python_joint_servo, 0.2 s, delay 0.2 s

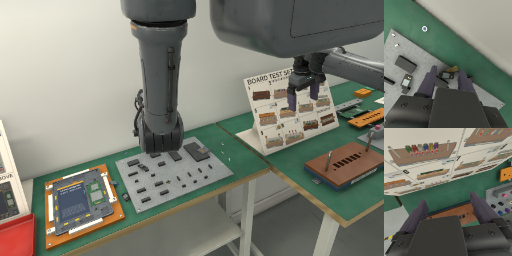R joints -35 10 8 135 3 -100 -1, 239 -351 175, 1 -20 -98, -4 -98 20, 94. L joints 8 3 -15 77 3 -78 36, 491 183 31, 13 6 -99, 42 -91 0, 47. Torso joints 597. Base. Camera -362 405 587, 78 -38 -49, -46 -89 -6
right.servo_j([-0.603, 0.170, 0.132, 2.350, 0.048, -1.750, -0.019])
right.gripper.move(0.094)
left.servo_j([0.142, 0.045, -0.270, 1.348, 0.059, -1.368, 0.636])
left.gripper.move(0.047)
torso.move(0.597)
base.move(0.000, 0.000, 0.000)

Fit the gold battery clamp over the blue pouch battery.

left.servo_j([0.137, 0.058, -0.303, 1.306, 0.075, -1.289, 0.647])
